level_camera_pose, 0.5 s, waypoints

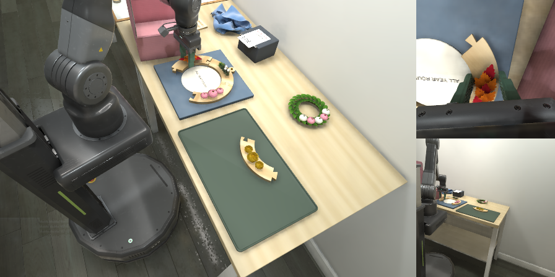R -40 627 773, 0 100 0, -57 0 82, 44. Base. Camera 665, 5 83 55, 100 -6 0
R490657443500600500443500582044 B500500500

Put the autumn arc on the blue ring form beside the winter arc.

R490659443500600500442500582062
